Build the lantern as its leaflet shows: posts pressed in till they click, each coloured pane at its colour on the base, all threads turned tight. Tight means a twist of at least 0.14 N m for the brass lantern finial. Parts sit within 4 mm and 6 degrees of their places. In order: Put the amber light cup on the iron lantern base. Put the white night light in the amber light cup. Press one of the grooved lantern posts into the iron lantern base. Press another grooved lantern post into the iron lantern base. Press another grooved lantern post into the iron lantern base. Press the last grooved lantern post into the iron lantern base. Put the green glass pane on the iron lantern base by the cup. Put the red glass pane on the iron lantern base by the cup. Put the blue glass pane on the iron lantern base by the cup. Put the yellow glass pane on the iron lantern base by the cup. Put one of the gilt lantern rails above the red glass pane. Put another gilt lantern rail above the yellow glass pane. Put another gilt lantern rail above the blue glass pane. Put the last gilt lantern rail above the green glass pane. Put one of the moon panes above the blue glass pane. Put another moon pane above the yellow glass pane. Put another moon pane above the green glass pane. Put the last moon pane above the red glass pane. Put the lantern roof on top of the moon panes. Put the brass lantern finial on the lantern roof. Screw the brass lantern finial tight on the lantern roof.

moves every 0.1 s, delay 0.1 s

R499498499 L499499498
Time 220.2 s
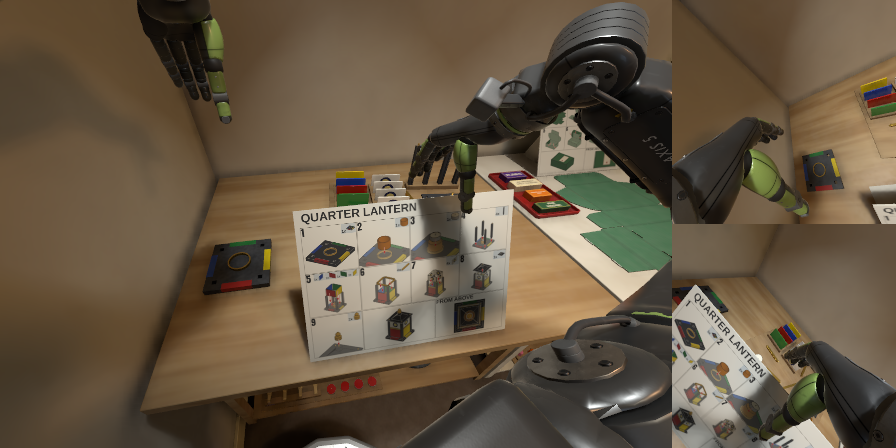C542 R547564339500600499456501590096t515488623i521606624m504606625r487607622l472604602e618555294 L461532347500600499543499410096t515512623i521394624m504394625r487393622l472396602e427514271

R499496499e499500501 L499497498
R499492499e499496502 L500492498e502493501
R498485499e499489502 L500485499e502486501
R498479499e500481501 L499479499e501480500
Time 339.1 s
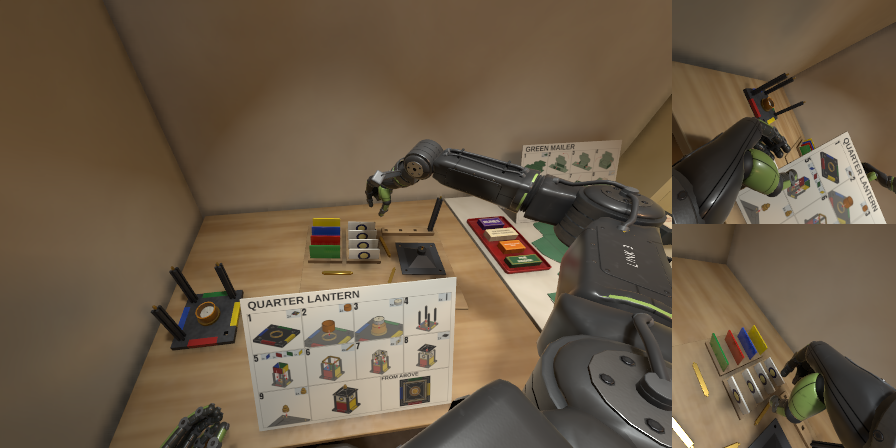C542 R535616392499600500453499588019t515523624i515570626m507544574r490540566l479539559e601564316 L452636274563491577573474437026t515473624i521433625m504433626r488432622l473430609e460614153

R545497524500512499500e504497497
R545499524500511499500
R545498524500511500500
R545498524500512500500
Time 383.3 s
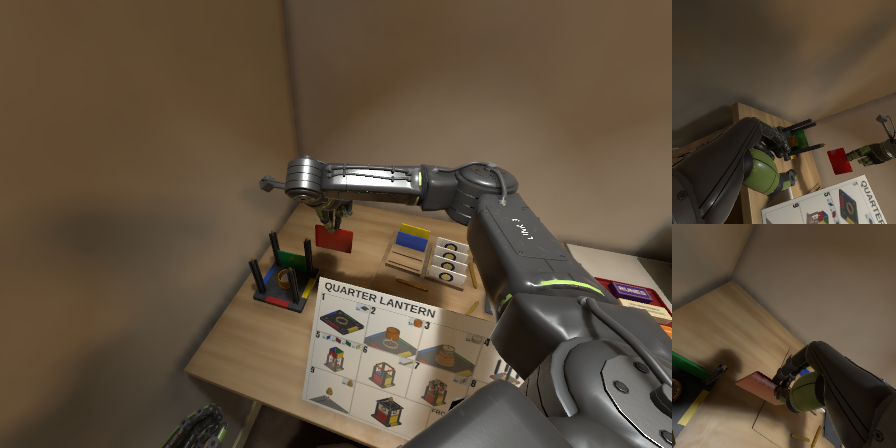C542 R502613369513599495536500593000t514538624i524552626m507554625r490543556l478542551e563565335 L452636274563491577573474437026t515473624i521433625m504433626r488432622l473430609e461614153

R455477482e457464501
R456477482500498500500e457463496 Le499500500
R455477482e456462491
R456484482499499500500e456471488
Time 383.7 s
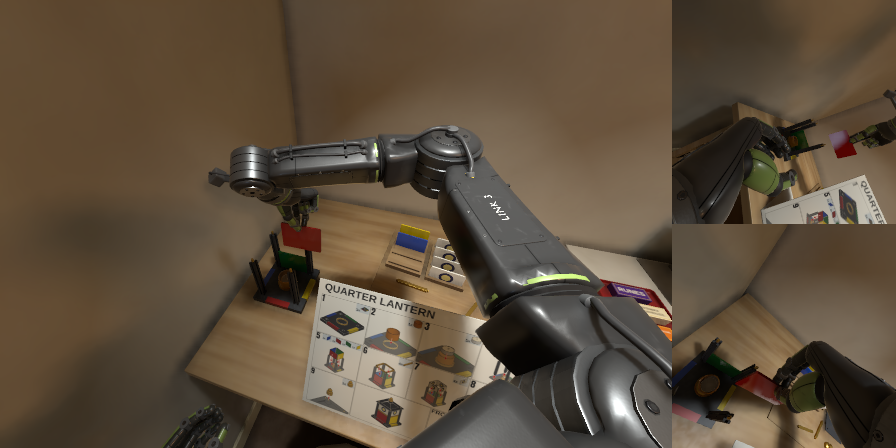C542 R480603361513599496533500594000t514538624i524552626m507554625r490543556l478542551e544549336 L452636274563491577573474437026t515473624i521433625m504433626r488432622l473430609e461614153

R456493482500498500500
R464508486
R477521491500499501500
R490525496
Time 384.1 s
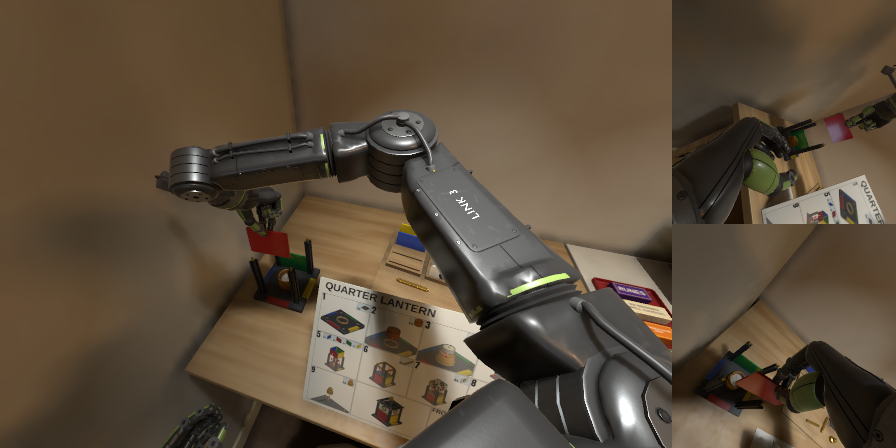C542 R464601355514599496532500595000t514538624i524552626m507554625r490543556l478542551e526543332 L452636274563491577573474437026t515473624i521433625m504433626r488432622l473430609e461614154

R498521498
R501512500t503512496i498494498m499493497
hold
hold
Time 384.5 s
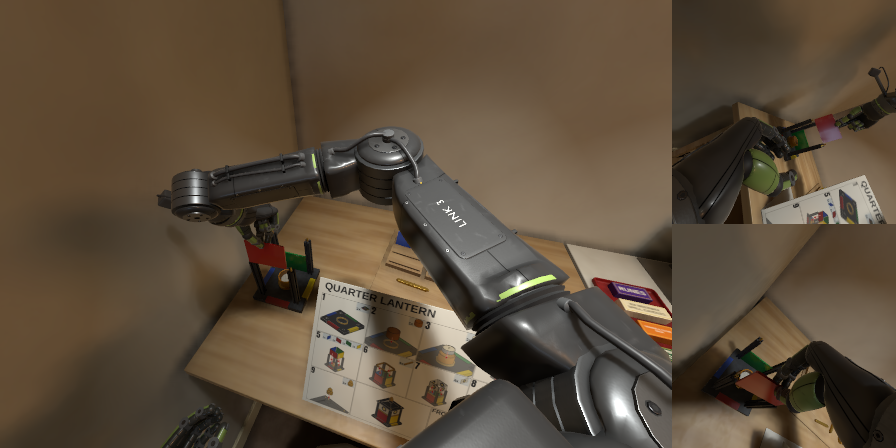C542 R461611354513599496531500595000t515538624i524552626m506553625r490543556l478542551e522549331 L452636274563491577573474437026t515473624i521433625m504433626r488432622l473430609e461614153

hold
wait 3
R502499499
R503499499
R503499499
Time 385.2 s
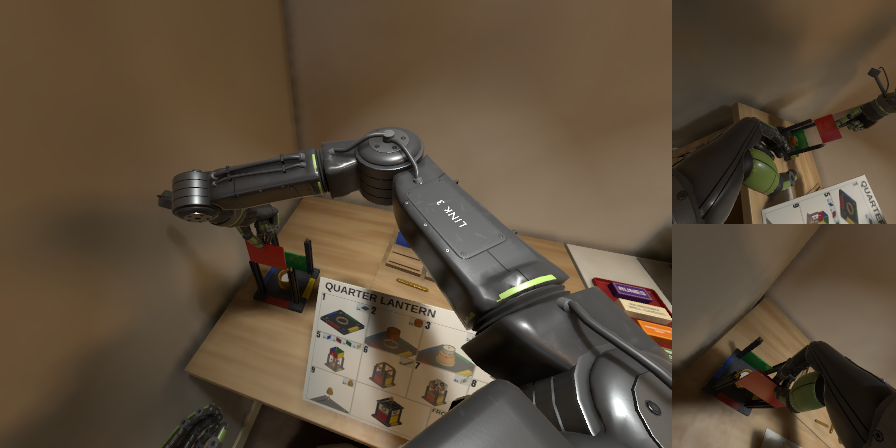C542 R461611354513599496531500595000t515538624i523553626m506553625r490543556l478542551e523549331 L452636274563491577573474437026t515473624i521433625m504433626r488432622l473430609e461614153

hold
hold
R501499500502500500500
R501499500503500499500
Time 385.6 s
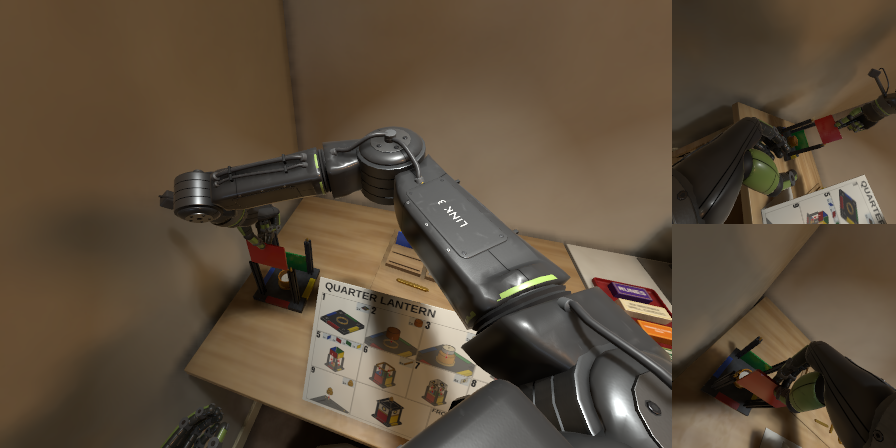C542 R461611354513599496531500595000t515538624i523553626m506553625r490543556l478542551e523549332 L452636274563491577573474437026t515473624i521433625m504433626r488432622l473430609e461614153

R501499500504499499500
R502500501505499500500t501512496i499493497
R502502501504500500500e498497499
R502503500
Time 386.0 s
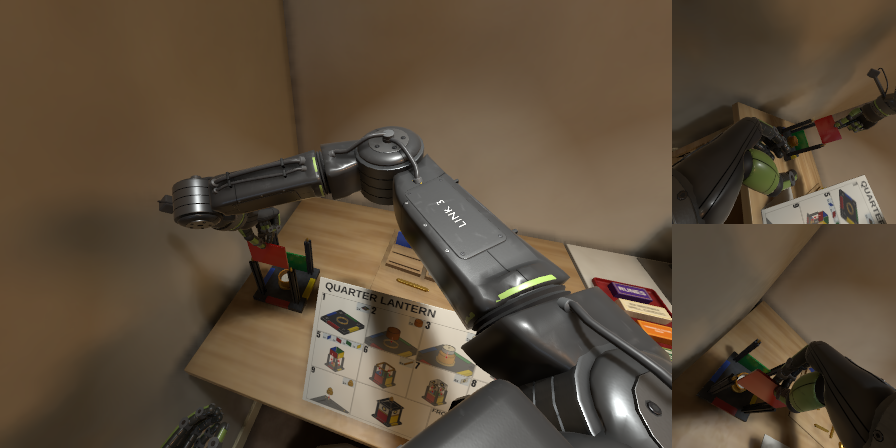C542 R462611355514599502530494595000t515538624i524552626m506553625r490543556l478542551e523549331 L452636274563491577573474437026t515473624i521433625m504433626r488432622l473430609e461614153

R501502499
hold
hold
hold
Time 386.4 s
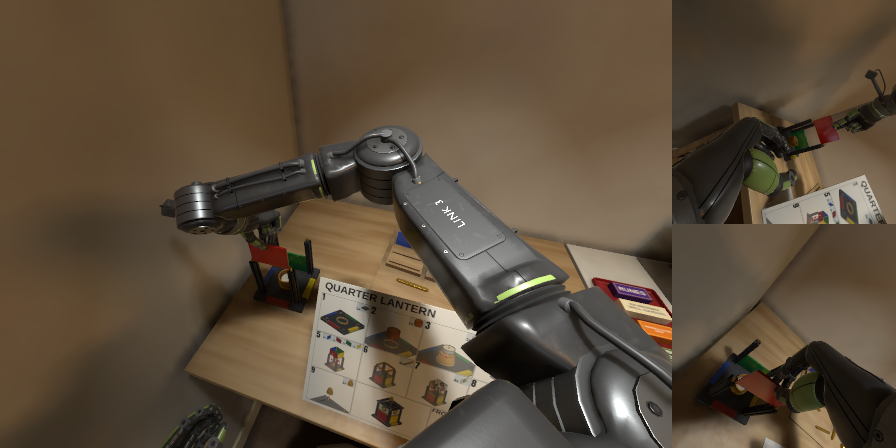C542 R462612355514599503531493595000t515538624i524552626m506553625r490543556l478542551e522549331 L452636274563491577573474437026t515473624i521433625m504433626r488432622l473430609e461614153

hold
R500499500500501499500
R499499500500502499500
R499499500500502498500
R500499500500502498500
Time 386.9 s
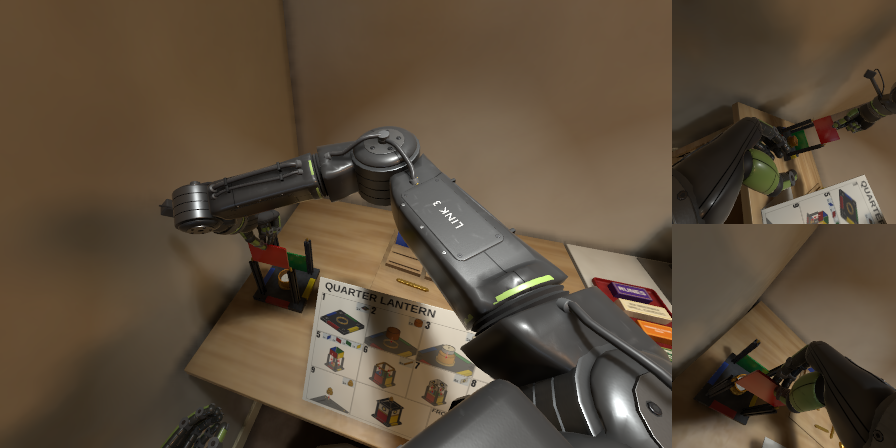C542 R462612355515599503532492594000t515538624i524552626m506553625r490543556l478542551e521549331 L452636274563491577573474437026t515473624i521433625m504433626r488432622l473430609e461614153

hold
hold
hold
hold
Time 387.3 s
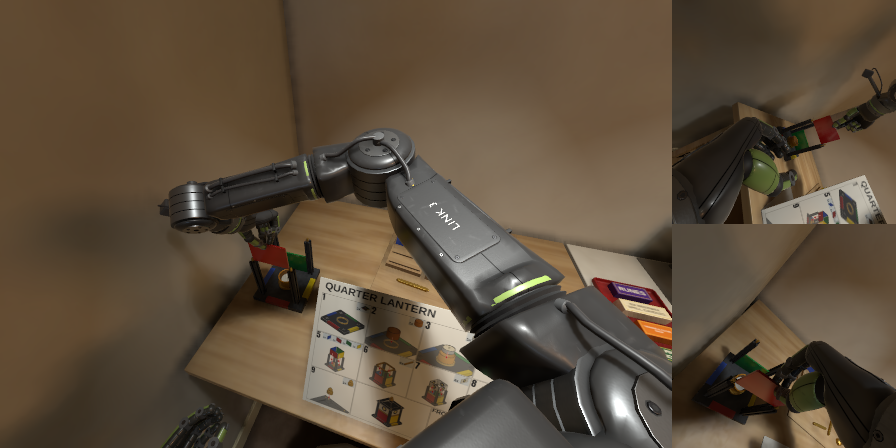C542 R461612355517598502534492594000t515538624i524552626m506553625r490543556l478542551e520549330 L452636274563491577573474437026t515473624i521433625m504433626r488432622l473430609e461614153

hold
R501499499i498495498m500494496
R501500499
R501502499
R501504499
